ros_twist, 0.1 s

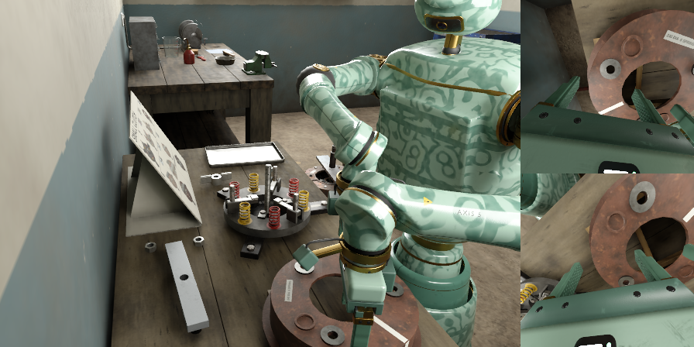R 469 150 119, 0 0 -100, 52 85 0, 95. L 577 305 114, 0 0 -100, -52 -85 0, 95. Base. Camera 907 631 582, -41 -80 -44, -90 45 2

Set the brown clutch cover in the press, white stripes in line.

right_twist: {linear: {x: 0.026, y: -0.014, z: -0.040}, angular: {x: 0.08, y: 0.03, z: -0.09}}
right_gripper: {position: 0.095}
left_twist: {linear: {x: 0.001, y: 0.000, z: -0.030}, angular: {x: 0.08, y: 0.03, z: 0.00}}
left_gripper: {position: 0.095}
cmd_vel: {linear: {x: 0.000, y: 0.000}, angular: {z: 0.00}}
